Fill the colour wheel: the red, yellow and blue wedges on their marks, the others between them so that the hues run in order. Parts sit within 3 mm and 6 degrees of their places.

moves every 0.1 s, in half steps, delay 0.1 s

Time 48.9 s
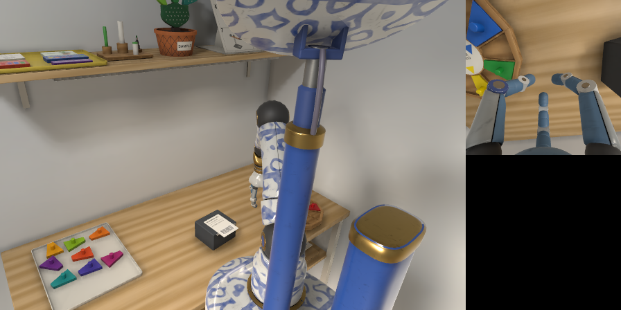C526 R530686529501600501400501508032t500476646i521512647m479512646e528570467

R386484441498530502500
R384486441498530500500
R386488439498530500500
R384492439498530500500
R386494441498530500500
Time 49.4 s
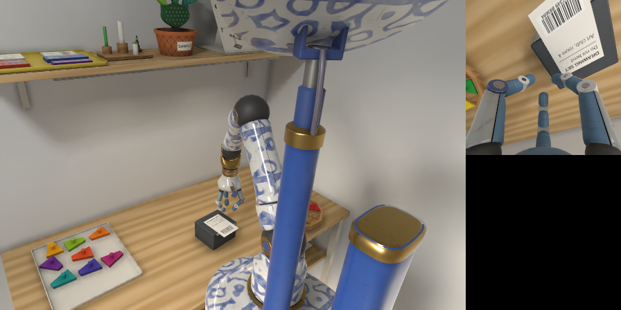C526 R496683512501600500408501538032t500476646i521512647m479512646e513565455

R386496441500530500500
R384498441500530502500
R384502439500530502500
R384504441500530500500
R386506441500530500500
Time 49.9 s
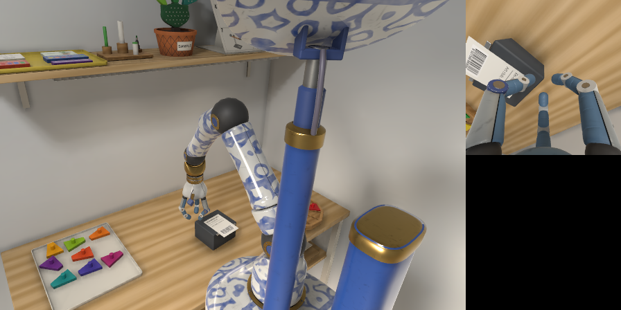C526 R468683497501600500420500560032t500476646i521512647m479512646e498566445

R384508441500530502500e439522464
R384510441500530502500e437528464
R384512441500530500500e439534464
R384516441500530500500e439540466
R386518441500530502500e441546466
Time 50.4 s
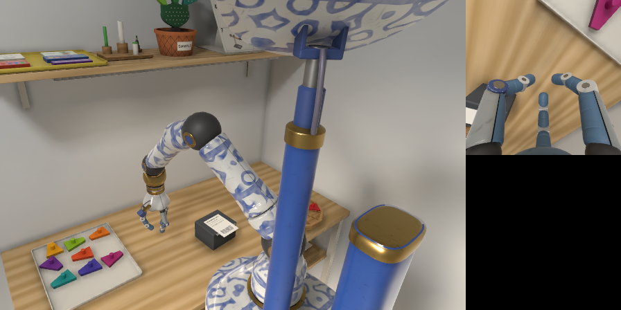C526 R437686482501600500440501580032t500476646i521512647m479512646e481575435

R386520441500530502500
R386522441500530502500
R399530449500526502500
R416536458500522502500
R446530473502514502500
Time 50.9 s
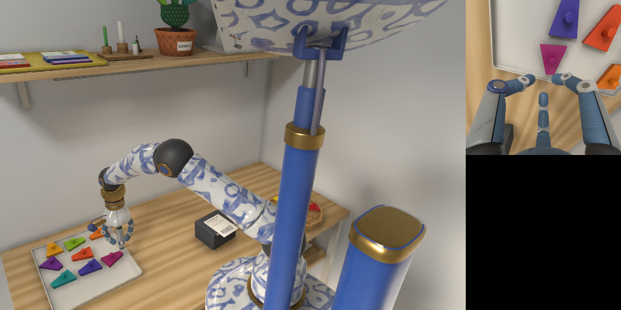C526 R409693467501600500461501592032t500476646i521512647m479512646e467591427

R472522487502508502500
R492512497
hold
hold
R500498502
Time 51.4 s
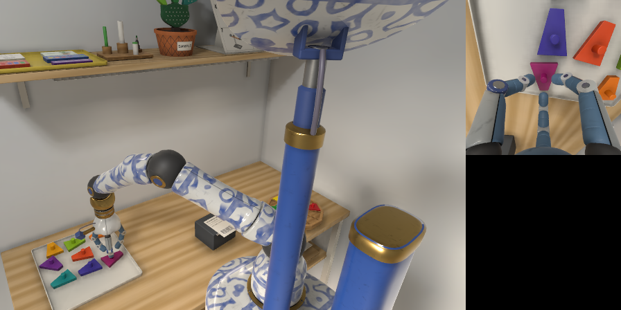C526 R405696465500600500465500593032t500476646i521512647m479512646e465594427

hold
hold
hold
R500510500t500504500i496498500m504498500
R498522500
R498526502t500504500i496498500m504498500
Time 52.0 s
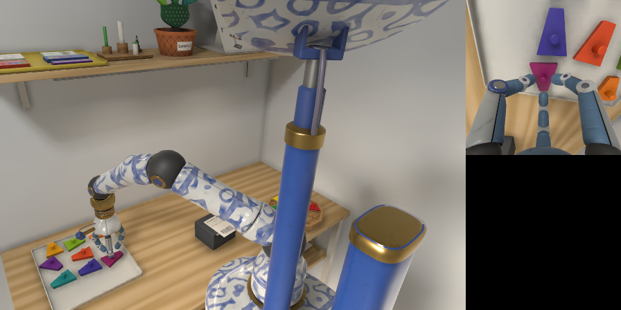C526 R405699465500600500464500593026t500479646i518510647m482511646e464596427

R500524502t500504500i496498500m504497500
R502514500t500504500i496498500m504497500
Rt500504500i496498500
Rt500504500i496497500m504498500
Rt500504500i496497500m504498500
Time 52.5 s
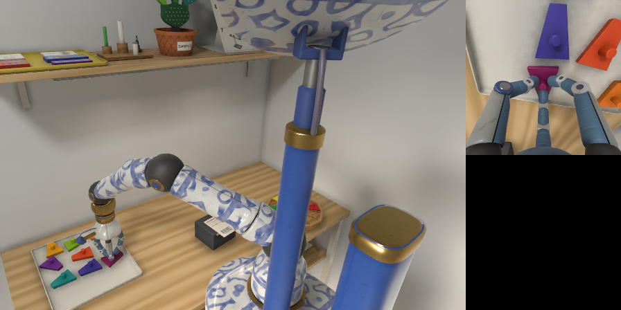C526 R405702465500600500464500593015t500485646i513508647m486508646e464597427

Rt500504500i495497500m504498500
R500498500t500505500i495497500m504497500
R500492500t500504498i494497497m506497497
R500484500t500508495i488493492m512493492
R502464502t500512492i483490487m517490488
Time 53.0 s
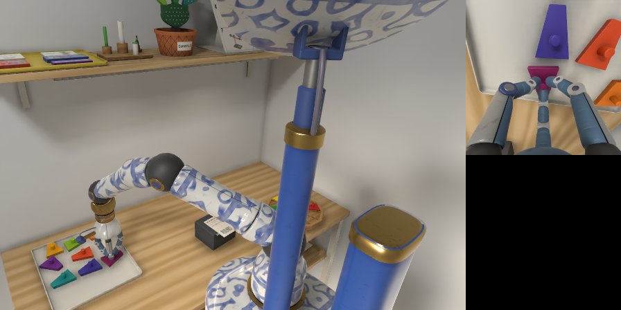C526 R405700466500600500464500593009t500487647i511506647m489506647e464596427

R510446504500498500500t500512493i484491489m515491490
R533442511500492500500i485492490
R557446521498484500500
R588458534498476500500
R610472544500470500500
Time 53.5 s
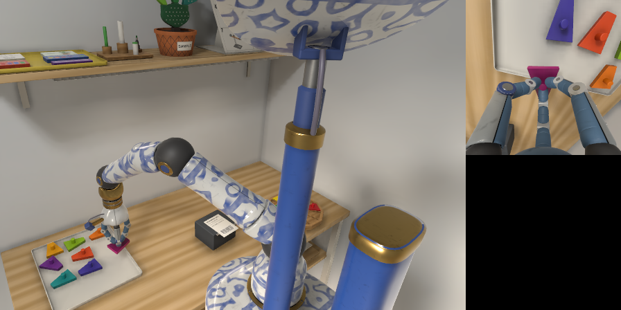C526 R416687470499600500455500589008t500487646i510506646m490506646e473582429

R624480546500466498500
R626482547500464498500e561444522
R628484549500464498500
R630486549500464498500
R626488549498464498500
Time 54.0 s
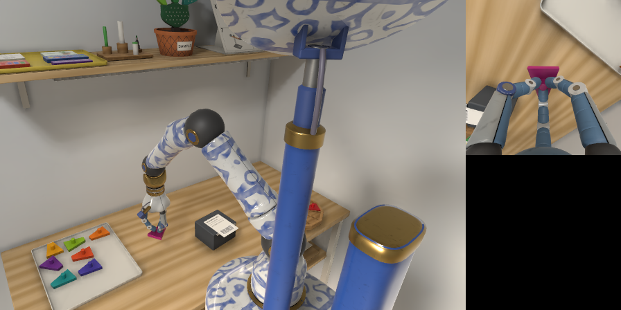C526 R453682484500600500426499567008t500487646i510506646m490506646e491567435

R626488549498464498500
R626490549500464500500
R628492549500464500500
R626494549500466498500
R626496551500466498500
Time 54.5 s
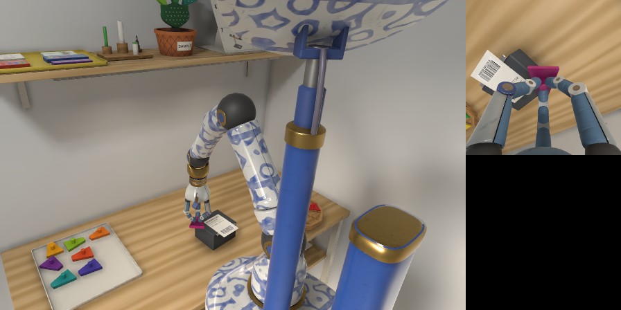C526 R484680495499600500410500543008t500487646i510506646m490506646e509560443

R624496548500464498500
R628498549500464500500
R628500549500464500500
R626502549500464498500
R624504548500464498500e545510534
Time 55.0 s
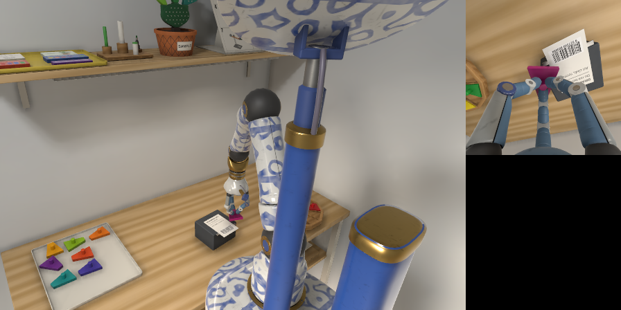C526 R518680508500600500401500511008t500487646i510506646m490506646e524560451

R626506549500464500500e547514536
R626508549502466500500
R626508551502464498500
R626508549502464498500
R626512549500464500500
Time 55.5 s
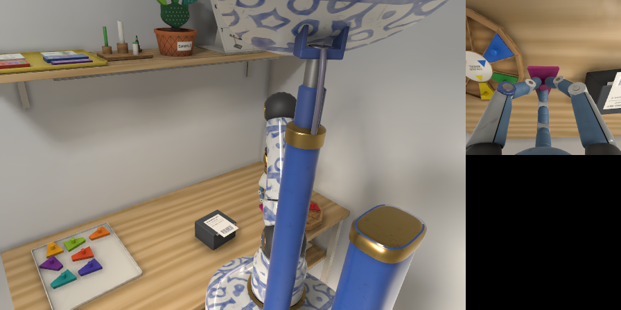C526 R552682521500600500402500479008t500487646i510506646m490506646e539565462

R626514549502464500500i486491491
R626516549502464498500
R626516549502466498500
R622518548502466500500
R610520544502468500500
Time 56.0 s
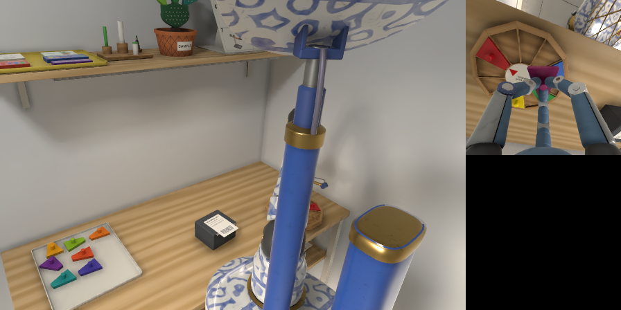C526 R585686534499600499414499449008t500487646i510505646m490506646e559578472

R593522537502474498500
R561532524502482498500
R530542513502490498500
R509536506
R500522502
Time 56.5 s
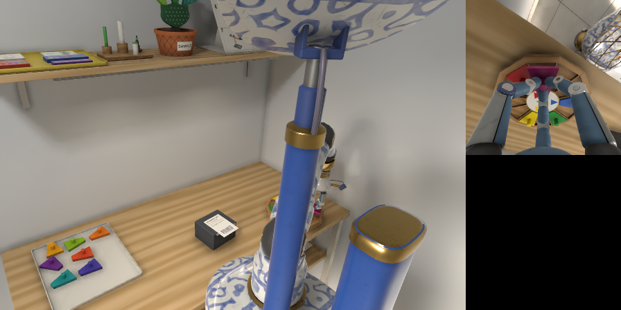C526 R600695539500600500423500437008t500487646i510505646m490506646e569590477

R498510502
hold
hold
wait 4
R500500500
R500504500
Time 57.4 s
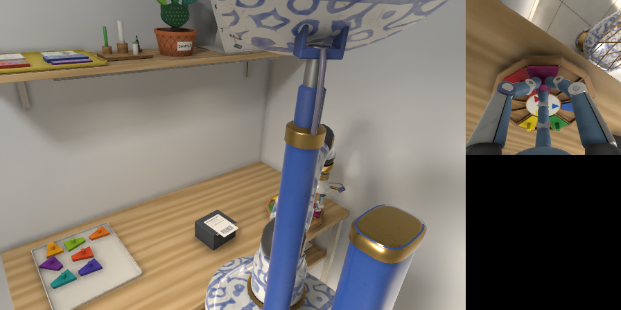C526 R600697539500600500422500437008t500487646i510505646m490506646e569591477

R500506500
R500508500
R500510500
R500512500
R500508500
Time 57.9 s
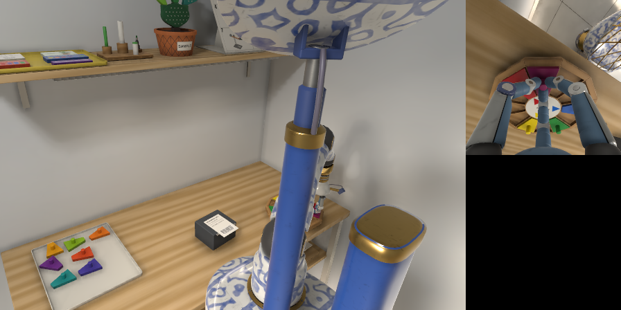C526 R600699539500600500422500437008t500487646i510505646m490506646e570592478

hold
hold
R500500500t500509496i489493494m511493494
R500502500t500503499i496498498m504498498
Rt500499500i501500500m499500500
Rt500499500i501501500m499501500
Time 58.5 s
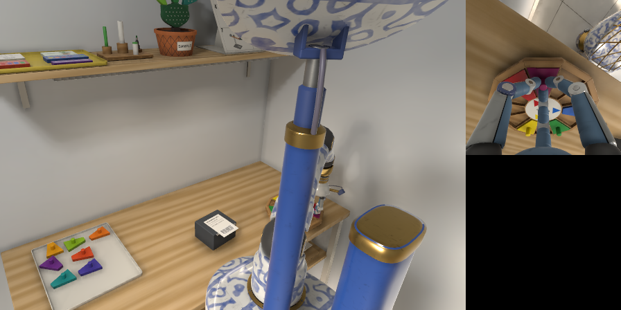C526 R600700539500600500422500437012t500485646i512507647m488507646e570592478

Rt500498500i501501500m499501500
R500500500t500498500i502501500m498501500
R500492500t500494500i506503500m495503500
R498482500t500491500i508505500m492505500
R496468499t500493500m493504500
R488460496
R466466484500504500500e471464489
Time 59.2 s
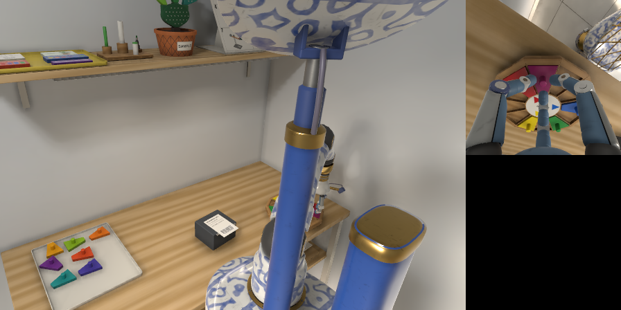C526 R599695539500600501422501437029t500477646i520511647m481511646e568589476

R439476474498508500500i501501500
R409480463498512500500
R386480453500514500500
R377482448500514500500
R373484447498514502500
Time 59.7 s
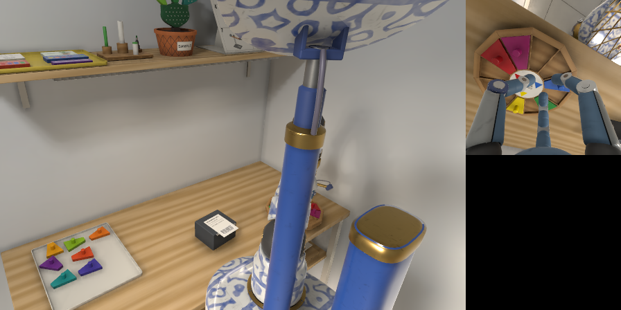C526 R574688529501600501416501446032t500476646i521512647m480512646e553573469

R374486449498516502500
R374486449498516500500
R373486447498516500500
R375488447498516502500
R375492447498516502500e437476465
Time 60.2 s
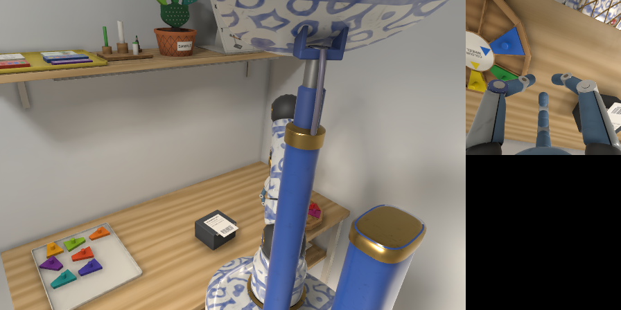C526 R540685515501600501409501459032t500476646i521512647m479512646e536563459

R374492449498514502500e437482465
R374494449498514500500
R377494448498516500500
R375496447500516500500
R374498449500516502500
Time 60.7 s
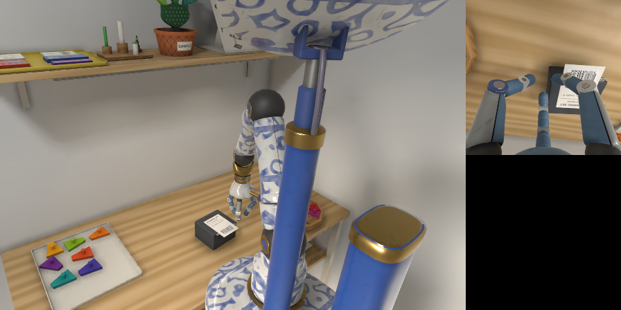C526 R507683501501600500404501472032t500476646i521512647m479512646e520559449

R374500449500516502500
R374500449500516502500
R376502450500514500500
R376504450498514500500
R374504449498516502500
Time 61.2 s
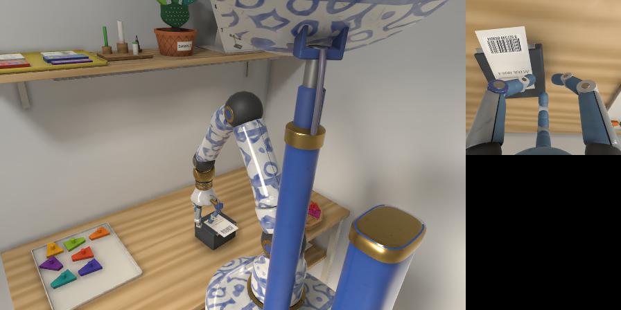C526 R473684488501600500401501486032t500476646i521512647m479512646e505562443

R375506447500516502500
R375508447502516502500e432528471
R374508449500516502500
R374510449500516502500
R374512449500516502500
